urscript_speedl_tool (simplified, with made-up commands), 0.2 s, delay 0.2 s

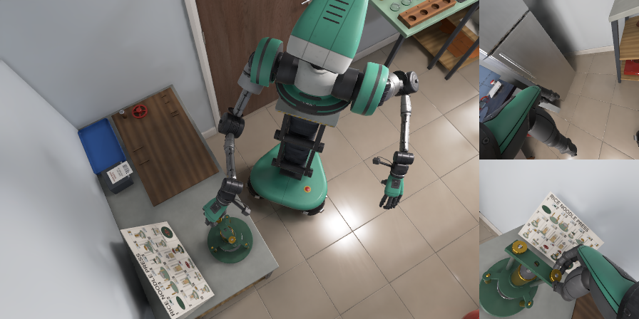R -160 1331 295, -1 100 0, -77 0 -64, 17, tips 12 31 124, 23 63 125, 6 62 125, -10 43 56, -22 42 51. L 581 1488 437, 0 100 2, 17 -1 98, 96, tips 15 12 123, 21 -101 126, 4 -106 126, -13 -107 122, -28 -104 102. Base. Camera 1609, -5 92 39, 100 5 0

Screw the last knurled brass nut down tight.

right: speedl(in_tool([-0.001, 0.000, 0.005, -0.01, -0.01, -0.48]), a=5)
right: rq_move(247)
right: set_thumb([-0.047, -0.111, 0.061])
right: set_index([0.007, 0.060, 0.026])
right: set_middle([0.008, 0.048, 0.030])
right: set_ring([0.000, 0.000, 0.000])
right: set_little([0.000, 0.000, 0.000])
left: speedl(in_tool([0.000, 0.000, 0.000, 0.00, 0.00, 0.00]), a=5)
left: rq_move(0)
left: set_thumb([0.000, 0.000, 0.000])
left: set_index([0.000, 0.000, 0.000])
left: set_middle([0.000, 0.000, 0.000])
left: set_ring([0.000, 0.000, 0.000])
left: set_little([0.000, 0.000, 0.000])
set_base([0.000, 0.000, 0.00])
